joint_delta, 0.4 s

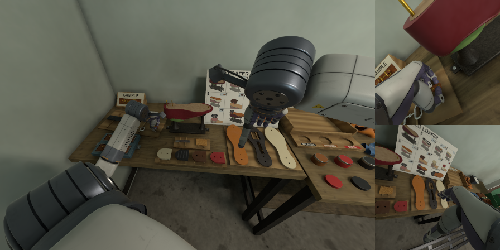R joints 110 7 -83 107 -104 100 -82, 443 83 263, 0 0 -100, 100 0 0, 96, tips 15 -12 123, 21 106 124, 4 106 125, -13 107 122, -28 104 102. L joints -2 37 29 110 29 -85 15, 456 538 8, 1 0 -100, -88 -47 -1, 1, tips 18 -34 106, 18 -57 108, 6 -44 69, -10 -40 61, -21 -40 55. Torso joints 593. Base. Head 38 42. Camera 116 52 532, 59 46 -66, 61 -79 0

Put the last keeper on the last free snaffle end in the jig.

R500500500501500500501500 L505515517524518463505499t500497499i501505498m500500495r500499496l500499497 B500500500
